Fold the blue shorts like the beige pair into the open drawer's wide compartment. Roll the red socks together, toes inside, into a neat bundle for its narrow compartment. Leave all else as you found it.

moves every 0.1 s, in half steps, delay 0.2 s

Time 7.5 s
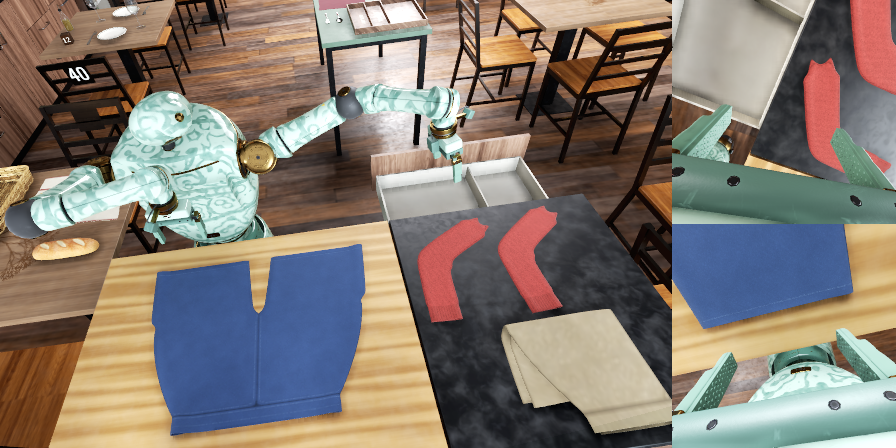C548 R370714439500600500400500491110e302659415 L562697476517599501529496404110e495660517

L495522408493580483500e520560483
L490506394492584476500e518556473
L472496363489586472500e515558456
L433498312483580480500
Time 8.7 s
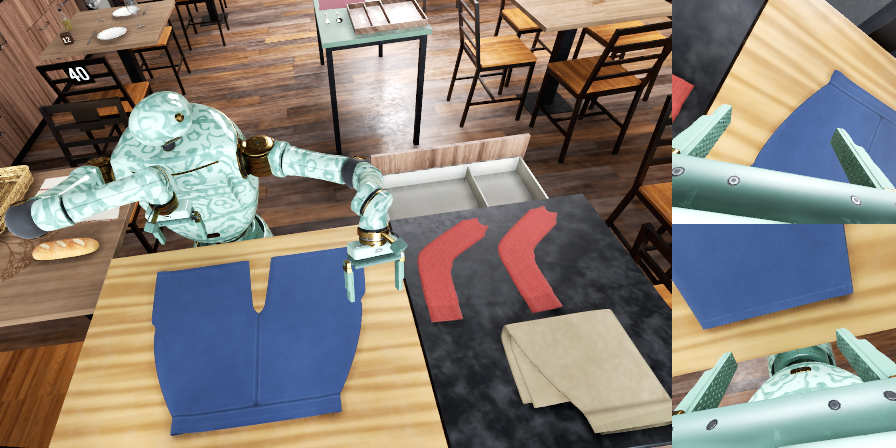C548 R370714439500600500400500491110e303659415 L503702378498587451408480468110e497687469

L311474443498518490500e436464419
L326476464498514490500e433464428
L343480479496512489500e436464441
L362482489495512488500e442466455
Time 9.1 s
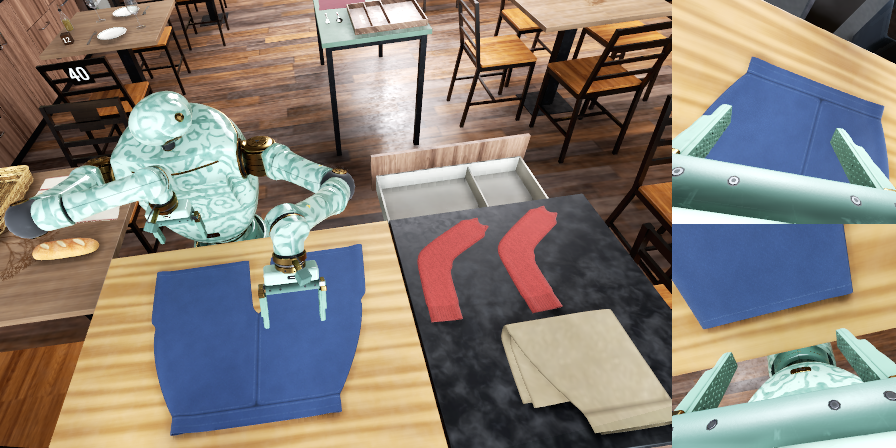C548 R370714439500600500400500491110e303659415 L458696359496587450403486483110e484680448

L383484497496510491500e446468464
L403488503496508491500e452472471
L424490504496508491500e462478481
L444492505496506494500e472482488
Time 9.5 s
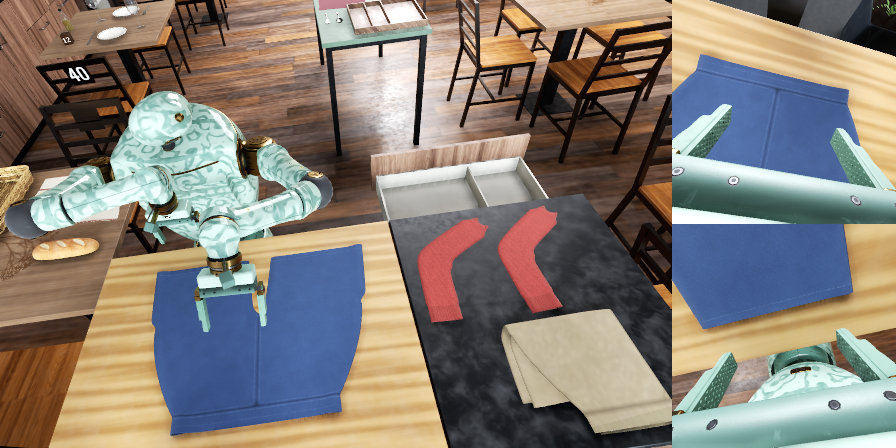C548 R370714439500600500400500491110e303659415 L427692356500586448401494492110e470672437

L462494505497504496500
L482498504
L495500502
hold
